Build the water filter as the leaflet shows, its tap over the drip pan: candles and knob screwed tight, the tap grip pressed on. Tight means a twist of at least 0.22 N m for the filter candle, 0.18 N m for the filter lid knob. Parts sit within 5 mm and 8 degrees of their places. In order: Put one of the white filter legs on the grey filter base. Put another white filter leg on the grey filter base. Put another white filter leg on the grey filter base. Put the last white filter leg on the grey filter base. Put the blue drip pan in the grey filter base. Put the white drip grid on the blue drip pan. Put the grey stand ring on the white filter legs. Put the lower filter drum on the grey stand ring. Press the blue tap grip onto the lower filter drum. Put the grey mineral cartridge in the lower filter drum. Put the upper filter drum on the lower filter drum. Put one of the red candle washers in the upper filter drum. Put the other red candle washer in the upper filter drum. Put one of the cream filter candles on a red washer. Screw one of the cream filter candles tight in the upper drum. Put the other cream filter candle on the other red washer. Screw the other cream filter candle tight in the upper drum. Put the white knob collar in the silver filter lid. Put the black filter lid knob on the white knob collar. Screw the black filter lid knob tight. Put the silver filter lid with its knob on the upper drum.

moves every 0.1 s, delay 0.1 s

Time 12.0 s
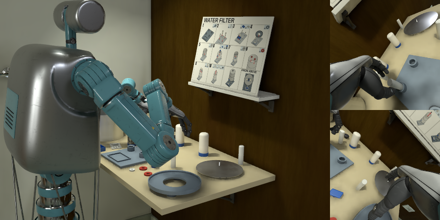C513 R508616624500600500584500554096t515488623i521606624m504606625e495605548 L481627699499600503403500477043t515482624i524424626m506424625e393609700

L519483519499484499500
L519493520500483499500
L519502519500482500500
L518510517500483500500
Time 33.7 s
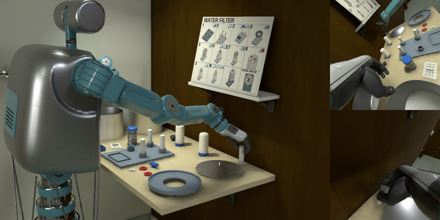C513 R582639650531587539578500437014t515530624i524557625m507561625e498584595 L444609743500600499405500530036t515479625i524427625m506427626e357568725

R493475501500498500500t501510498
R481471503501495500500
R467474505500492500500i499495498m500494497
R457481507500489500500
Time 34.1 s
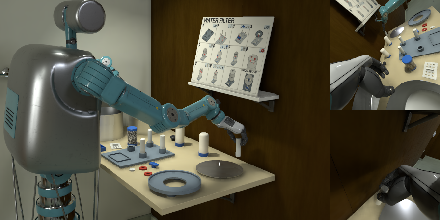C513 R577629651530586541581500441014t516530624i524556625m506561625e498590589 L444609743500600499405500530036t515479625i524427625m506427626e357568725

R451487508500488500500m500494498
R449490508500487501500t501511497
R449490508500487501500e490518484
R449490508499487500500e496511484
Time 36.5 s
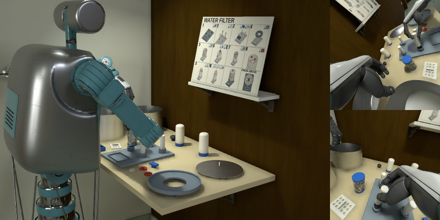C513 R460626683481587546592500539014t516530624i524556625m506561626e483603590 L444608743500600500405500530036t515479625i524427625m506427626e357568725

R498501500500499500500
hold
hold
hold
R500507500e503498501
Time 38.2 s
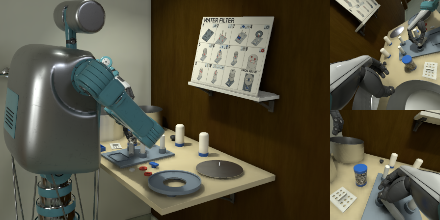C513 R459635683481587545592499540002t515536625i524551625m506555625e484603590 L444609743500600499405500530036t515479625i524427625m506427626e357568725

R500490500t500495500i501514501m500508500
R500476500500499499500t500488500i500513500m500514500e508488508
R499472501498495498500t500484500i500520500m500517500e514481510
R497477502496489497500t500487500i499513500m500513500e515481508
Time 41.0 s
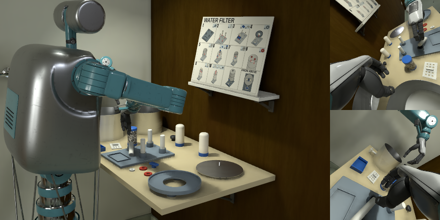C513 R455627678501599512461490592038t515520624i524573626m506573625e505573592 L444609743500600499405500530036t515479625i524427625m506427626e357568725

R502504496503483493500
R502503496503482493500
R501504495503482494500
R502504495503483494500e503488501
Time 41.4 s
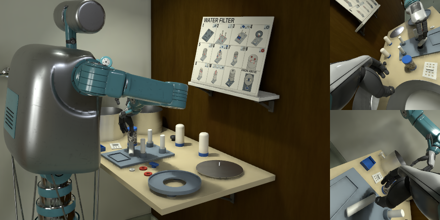C513 R456629677508598518438491578038t515520624i524573626m506573625e507569592 L444609743500600499405500530036t515479625i524427625m506427626e357568725

R502504495503483493500
R502504496503482493500
R502504495503482493500
R502504495503483493500
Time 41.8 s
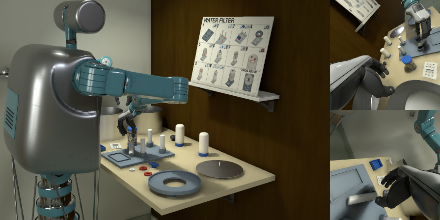C513 R457630675512596525419495559038t515520624i524573626m506573625e508564592 L444609743500600499405500530036t515479625i524427625m506427626e357568725

R503504495503483493500
R502504496503482493500
R502504496503482493500
R502504495503482493500
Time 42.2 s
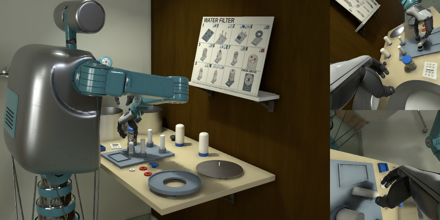C513 R458632673515593533407502536038t515520624i524573626m506573625e508565592 L444609743500600500405500530036t515479625i524427625m506427626e357568725

R503504495503483493500
R503505495503483493500
R502504496503484494500
R502503497503487495500e499500501
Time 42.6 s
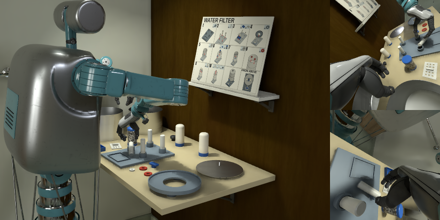C513 R459634672514590541401511511038t515520624i524573626m506573625e508566591 L444609743500600500405500530036t515479625i524427625m506427626e357568725

R502502498502490496500
R501502498501493497500
hold
hold
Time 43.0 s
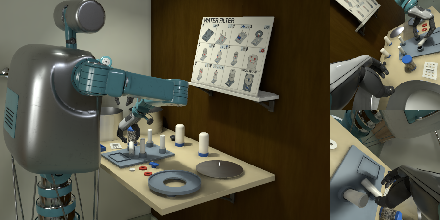C513 R460635671513588546401516496038t515520624i524573626m506573625e507567592 L444609743500600500405500530036t515479625i524427625m506427626e357568725

R500500500500499500500
hold
hold
R500509501500501500500
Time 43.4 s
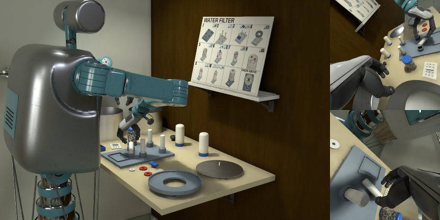C513 R460635671512588546402517494038t515520624i524573626m506573625e507567592 L444609743500600499405500530036t515479625i524427625m506427626e357568725

R500518501
R500522500
R501521500
R501518500
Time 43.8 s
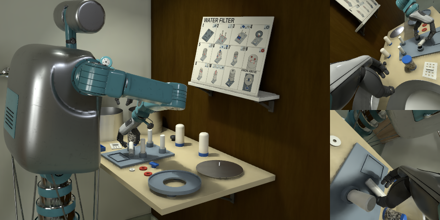C513 R460641671513588546402517495038t515520624i524573626m506573625e506571592 L444609743500600499405500530036t515479625i524427625m506427626e357568725

R500513500
R499507499
R500502500
hold
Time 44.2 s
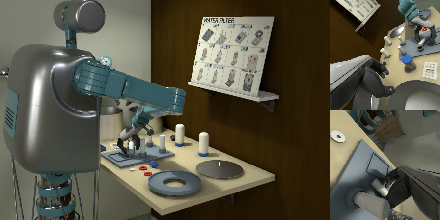C513 R460647671513588546402517495038t515520624i524573626m506573625e504575592 L444609743500600499405500530036t515479625i524427625m506427626e357568725

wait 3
Rt500506500i500494500m500495500
hold
Rt500506500i500494500m500495500
Rt500505500i500494500m500495500
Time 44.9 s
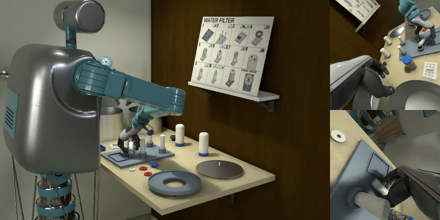C513 R460647671513588546402517495030t515524624i524569626m506570625e504575592 L444609743500600499405500530036t515479625i524427625m506427626e357568725

Rt500504500i500494500m500495500
Rt500504500i500494500m500495500
Rt500504500i500494500m500495500
Rt500499500i500499500m500495500
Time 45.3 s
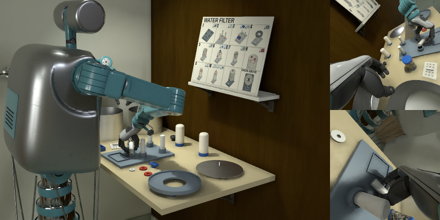C513 R460647671513588546402517495020t515529625i524563626m506564625e504575592 L444609743500600499405500530036t515479625i524427625m506427626e357568725

Rt500503499i499497499m500499499
Rt501509497i499495498m500498498
Rt501515496i499493498m500497498
Rt502515496i499493498m500495498
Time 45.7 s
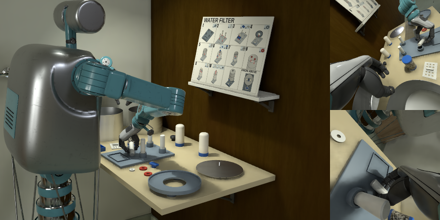C513 R460647671513588546402517495018t515529624i524561626m506563625e504575592 L444609743500600499405500530036t515479625i524427625m506427626e357568725

hold
hold
R500487500m499494498e504489500 L500486500
R500475500e507482500 L500470500
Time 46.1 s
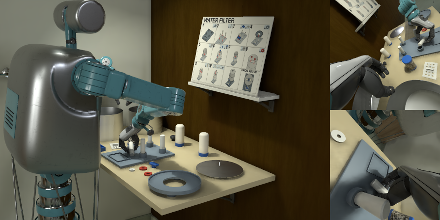C513 R460647671513588546402517495016t515531624i524561626m507563625e504575592 L444609743500600499405500530036t515479625i524427625m506427626e357568725

R500472500e507482499 L500457500
R500478500e505487499 L500451500
R500487500e503492499 L501448500
Re501497500 L501447500
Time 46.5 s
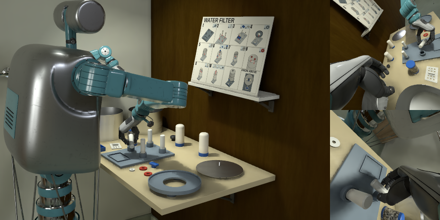C513 R460636671513588546402517495016t515530624i524561626m506563625e507568592 L444592743500600500405500530036t515479625i524427625m506427626e360564727

L500447500
L500448500
L500453500
L500458500
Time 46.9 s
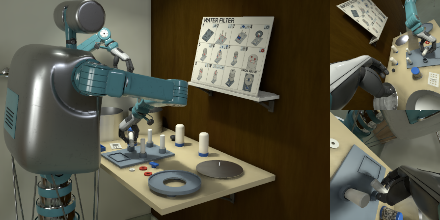C513 R460635671513588546402517495016t515530624i524561626m506563625e507567592 L444569743500600500405500530036t515479625i524427625m506427626e368560729

L500467500
L501475500
L501487500
L500496500
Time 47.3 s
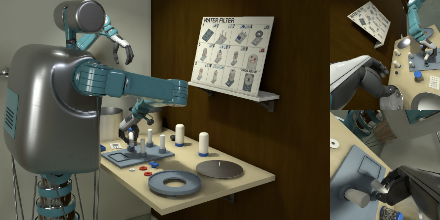C513 R460635671513588546402517495016t515530624i524561626m506563625e507567592 L444555743500600499405500530036t515479625i524427625m506427626e376555731

hold
hold
B499501500
B491501500
B476501500
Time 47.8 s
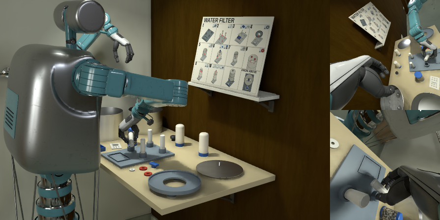C513 R460635671513588546402517495016t515530624i524561626m506563625e507567592 L444554743499600499405500530036t515479625i524427625m506427626e377554731

B461501500
B452501500
B450501500
B456501500
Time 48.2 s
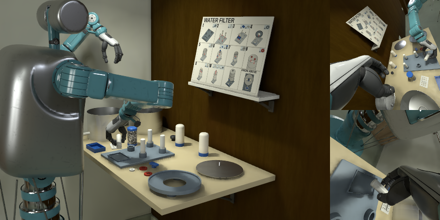C513 R444635662513588546402517495016t515530624i524561626m506563625e494567584 L428553734500600500405500530036t515479625i524427625m506427626e364554723

B469500500
B486500500
R502501501500500501500
hold
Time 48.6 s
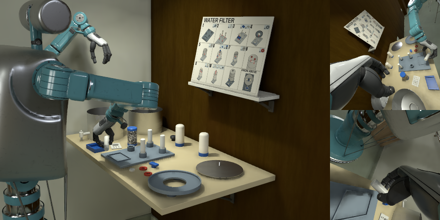C513 R434635655513588546402517495016t515530624i524561626m506563625e482567577 L418553728500600500405500530036t515479625i524427625m506427626e352554715

hold
hold
hold
hold
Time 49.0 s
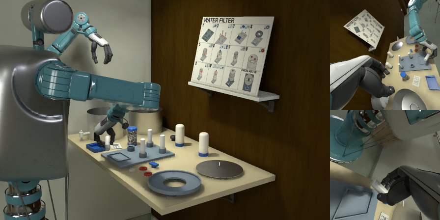C513 R435635656512588546401516495016t515530624i524561626m506563625e483567577 L419553728500600500405500530036t515479625i524427625m506427626e352554716

hold
Rt501512497i498492497
hold
hold
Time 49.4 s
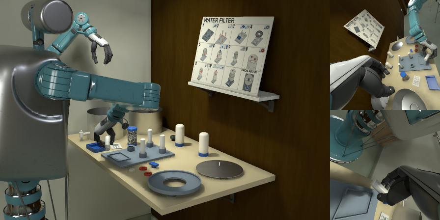C513 R435635656512588546401516495016t515530624i524561626m506562625e483567577 L419554728500600500405500530036t515479625i524427625m506427626e352554716

R500498501501497496500
R500497502501493492500
R500497503501490489500
R501497503501489487500
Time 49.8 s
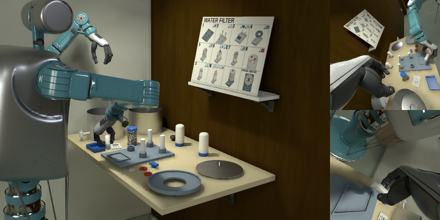C513 R435635657516586548403524489016t514530624i523561625m506562625e482566578 L419554728500600500405500530036t515479625i524427625m506427626e352554716

R502497504502489485500
R502497504502488485500
R502497503501488485500
R502497503501488486500
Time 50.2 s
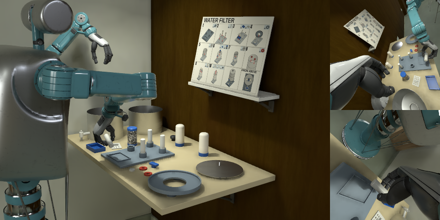C513 R436633658525580554414544474016t514530624i523561625m506562625e479560584 L419554729500600500405500530036t515479625i524427625m506427626e352554716

R501497503501488486500e493497509
R502498503501489486500e494503507
R502498503501489485500e494505506
R502497504502488485500e494504506
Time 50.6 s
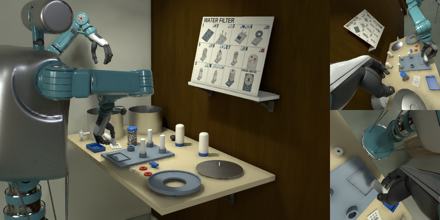C513 R438632660531574560431561461016t514530624i523561625m506562625e476558588 L419554728500600500405500530036t515479625i524427625m506427626e352554716

R502497504502488486500e494504506
R502498503501489486500e494505505
R502498503501489485500e494506505
R502497503502488485500e494507505
